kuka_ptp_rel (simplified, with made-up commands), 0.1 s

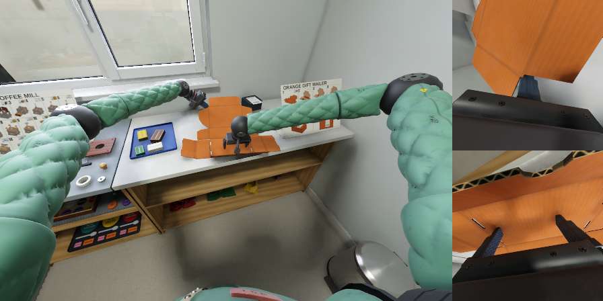R joints 97 37 -115 113 59 -63 83, 772 -94 798, 43 3 -90, -7 100 0, 110. L joints 85 26 -92 60 122 -50 18, 1060 53 881, 22 -68 -70, 13 74 -67, 0. Torso joints 582. Base. Camera 146 -5 1346, 73 -4 -68, -6 -100 0

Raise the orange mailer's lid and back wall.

L: PTP_REL {A1 1.03, A2 0.50, A3 -0.05, A4 0.88, A5 2.15, A6 -2.43, A7 1.49}
SET_base({forward 0.0, left 0.0, turn_left -0.05})
